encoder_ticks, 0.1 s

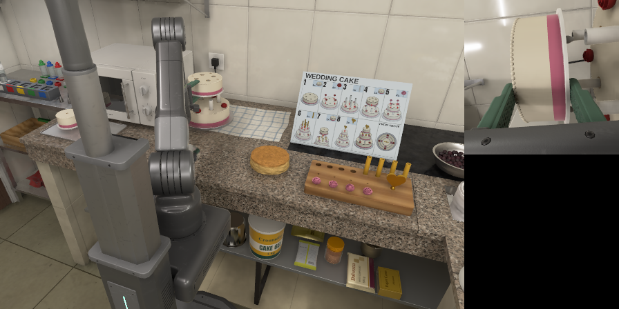R joints -26 55 98 -146 69 76, 690 233 175, 99 -11 4, 4 1 -100, 59. Torso joints 484. Base. Camera -577 -417 743, 78 30 -54, 35 -94 -1
1755,2671,3159,392,2834,2908,59,484,0,0,2048

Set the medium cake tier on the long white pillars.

1758,2678,3160,379,2845,2917,49,484,0,0,2048
